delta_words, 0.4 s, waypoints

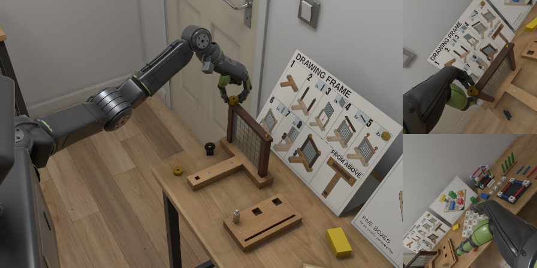R 167 703 342, 17 37 91, 92 27 -28, 96, tips 15 -12 123, 21 106 124, 4 106 125, -13 107 122, -28 104 102. L 86 852 1085, 0 100 0, -99 0 -11, 24, tips 17 -28 124, 24 -67 125, 5 -66 125, -9 -40 59, -21 -40 54. Base. Camera 1052, -1 68 74, 100 1 0

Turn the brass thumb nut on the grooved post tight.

R left 1 tipaway 0 L left 1 down 1 ccw 45 open 8t500504500i500496500m500496500r500500501l500500500 B500500500
